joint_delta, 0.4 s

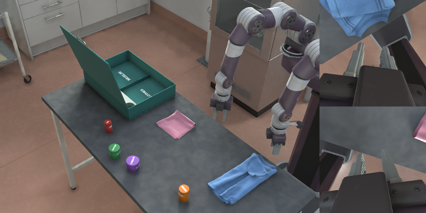R joints 13 53 18 96 0 13 -44, 431 -274 103, -1 0 -100, 53 -85 -1, 34. L joints -28 57 15 96 4 17 -19, 380 11 93, -9 3 -100, -69 -72 4, 34. Torso joints 869. Base. Camera 1468 547 1317, -47 -58 -66, -77 64 0

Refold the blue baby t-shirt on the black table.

R436497508506507494416500 L524503503488504500356500 B500500500
